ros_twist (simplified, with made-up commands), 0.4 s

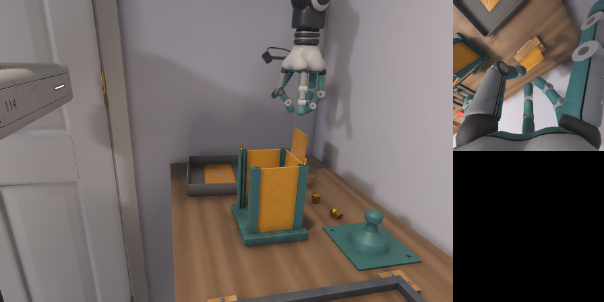R 693 216 200, -1 1 -100, 100 -9 -1, 23, tips 0 -20 146, 111 -36 131, 11 15 146, -11 15 146, -112 -36 129. Base. Camera 369 -463 342, 19 92 -34, 98 -19 1

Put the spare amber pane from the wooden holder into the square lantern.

twist: {linear: {x: 0.021, y: 0.000, z: 0.002}, angular: {x: -0.01, y: 0.00, z: 0.12}}
gripper: {position: 0.024}
thumb: {thumb_x: 0.000, thumb_y: 0.000, thumb_z: 0.000}
index: {index_x: 0.000, index_y: 0.000, index_z: 0.000}
middle: {middle_x: 0.000, middle_y: 0.000, middle_z: 0.000}
ring: {ring_x: 0.000, ring_y: 0.000, ring_z: 0.000}
little: {little_x: 0.000, little_y: 0.000, little_z: 0.000}
cmd_vel: {linear: {x: 0.000, y: 0.000}, angular: {z: 0.000}}
